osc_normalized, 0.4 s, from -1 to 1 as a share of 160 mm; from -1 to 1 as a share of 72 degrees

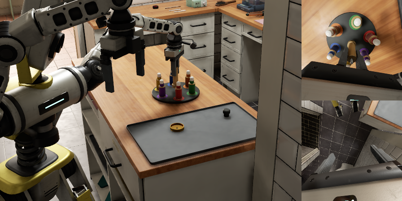R 404 5 432, 0 0 -100, 0 100 0, 110. L 37 762 110, 0 0 -100, 20 -98 0, 23. Base. Camera 1071 -747 848, -56 71 -43, 80 60 -5

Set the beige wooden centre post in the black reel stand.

[0.000, 0.000, 0.000, 0.000, 0.000, 0.000, -1.00, -0.003, 0.002, -0.038, 0.000, 0.000, 0.000, 1.00, 0.000, 0.000, 0.000]
